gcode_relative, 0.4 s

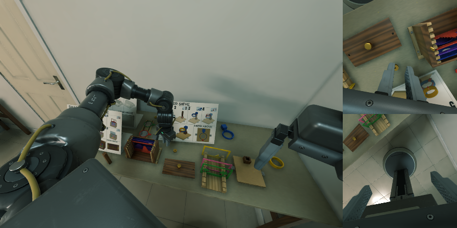R 310 -74 567, 0 0 -100, 0 -100 0, 110. L 474 339 174, 0 1 -100, 20 98 0, 20. Base. Head 36 40. Camera 121 49 780, 62 44 -65, 58 -81 0

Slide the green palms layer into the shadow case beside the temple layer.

T2 G91 G1 X13.1 Y-90.6 Z-3.8 A-0.2 B-0.1 C41.4 S20.2
